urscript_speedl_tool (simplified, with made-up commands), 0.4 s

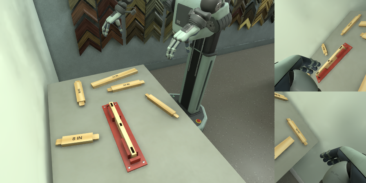R -131 393 1013, 0 100 0, -90 0 -44, 81, tips 13 -10 103, 18 89 104, 3 90 105, -11 90 102. L 170 333 658, 0 100 0, 90 0 44, 81, tips 13 10 103, 18 -89 104, 3 -89 105, -11 -90 102. Base. Camera 637, 1 63 78, 100 -1 0

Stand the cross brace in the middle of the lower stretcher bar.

right: speedl(in_tool([0.000, 0.000, -0.001, 0.00, 0.00, 0.00]), a=5)
right: rq_move(0)
right: set_thumb([0.000, 0.000, 0.000])
right: set_index([0.000, 0.000, 0.000])
right: set_middle([0.000, 0.000, 0.000])
right: set_ring([0.000, 0.000, 0.000])
left: speedl(in_tool([0.014, -0.011, 0.049, 0.00, 0.05, -0.04]), a=5)
left: rq_move(14)
left: set_thumb([0.000, -0.017, 0.002])
left: set_index([0.000, 0.018, 0.003])
left: set_middle([0.000, 0.018, 0.000])
left: set_ring([0.000, 0.018, 0.000])
set_base([0.000, 0.000, 0.000])
